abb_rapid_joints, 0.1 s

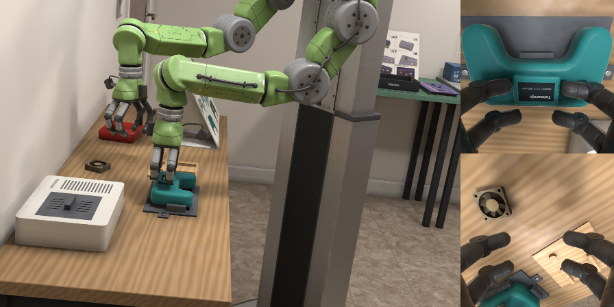R joints 5 -35 66 62 145 117 -63, 402 -209 895, -3 7 -100, -95 -32 0, 55, tips 18 -36 136, 18 35 136, -18 36 136, -18 -36 136. L joints -27 -2 20 77 142 115 42, 431 16 850, 2 -1 -100, 60 80 0, 50, tips 18 31 129, 18 -34 132, -18 -25 129, -18 25 129. Torso joints 842. Base. Camera 1200 1225 1380, -59 -75 -30, -80 59 11
T_ROB_R: MoveAbsJ [5.0,-34.7,66.0,61.9,144.7,116.8,-62.5], vmax, fine, tool0;
T_ROB_R: g_MoveTo 55.2;
T_ROB_R: Set_thumb [18.4,-35.8,136.0];
T_ROB_R: Set_index [18.4,35.4,135.5];
T_ROB_R: Set_middle [-18.4,35.9,135.7];
T_ROB_R: Set_ring [-18.4,-35.7,135.7];
T_ROB_L: MoveAbsJ [-27.2,-1.9,20.1,76.8,142.3,114.5,42.3], vmax, fine, tool0;
T_ROB_L: g_MoveTo 49.7;
T_ROB_L: Set_thumb [18.4,31.4,129.0];
T_ROB_L: Set_index [18.4,-34.2,131.6];
T_ROB_L: Set_middle [-18.4,-24.6,128.8];
T_ROB_L: Set_ring [-18.4,24.7,128.8];
Set_torso [842.3];
Set_base [0.0,0.0,0.0];

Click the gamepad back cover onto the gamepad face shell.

T_ROB_R: MoveAbsJ [5.1,-34.6,65.9,61.8,144.8,116.7,-62.5], vmax, fine, tool0;
T_ROB_R: g_MoveTo 55.5;
T_ROB_R: Set_thumb [18.4,-35.7,135.8];
T_ROB_R: Set_index [18.4,35.6,135.6];
T_ROB_R: Set_middle [-18.4,36.1,135.7];
T_ROB_R: Set_ring [-18.4,-35.8,135.7];
T_ROB_L: MoveAbsJ [-27.2,-1.9,20.0,76.7,142.3,114.4,42.4], vmax, fine, tool0;
T_ROB_L: g_MoveTo 53.8;
T_ROB_L: Set_thumb [18.4,33.8,131.7];
T_ROB_L: Set_index [18.4,-35.4,134.9];
T_ROB_L: Set_middle [-18.4,-32.1,131.7];
T_ROB_L: Set_ring [-18.4,32.2,131.7];
Set_base [0.1,0.0,0.0];
